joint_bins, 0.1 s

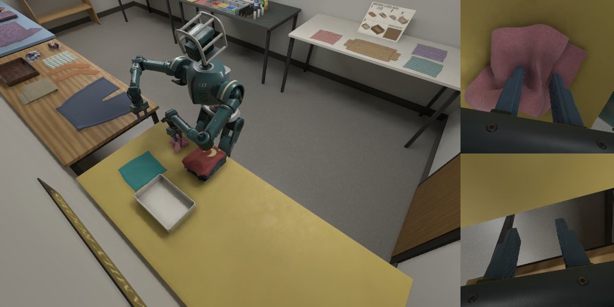R joints 88 72 -92 124 84 -84 -37, 381 -297 111, 8 0 -100, 100 -2 8, 42. L joints 73 11 -92 110 72 -91 8, 320 -29 38, 1 0 -100, -100 0 -1, 30. Torso joints 365. Base. Camera 841 890 1125, -47 -41 -78, -64 76 -2

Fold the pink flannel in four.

128 124 129 128 128 127 132 98 131 129 132 130 132 125 129 77 128 128 128 128
